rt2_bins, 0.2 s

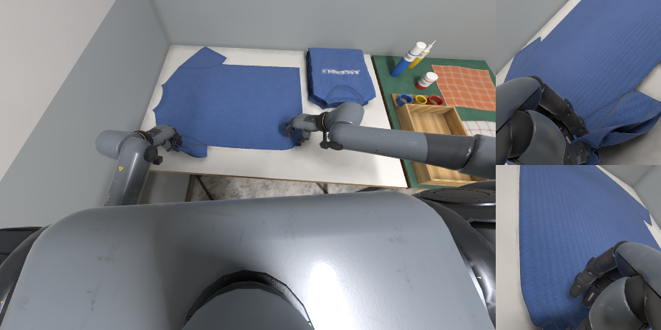R 451 -218 38, 1 1 -100, 66 75 2, 35, tips 16 21 124, 26 73 125, 6 73 125, -15 73 121. L 419 256 65, 2 -1 -100, -92 39 -3, 0, tips 16 -45 121, 25 -58 124, 6 -58 123, -13 -54 121. Base. Head -3 69. Camera 106 -3 630, 36 -2 -93, -6 -100 0

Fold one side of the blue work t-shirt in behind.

0 127 128 128 130 128 132 144 128 126 128 128 130 128 128 130 128 128 130 128 128 128 128 128 128 128 255 128 128 128 128 128 128 128 128 128 128 128 128 128 128 128 128 128
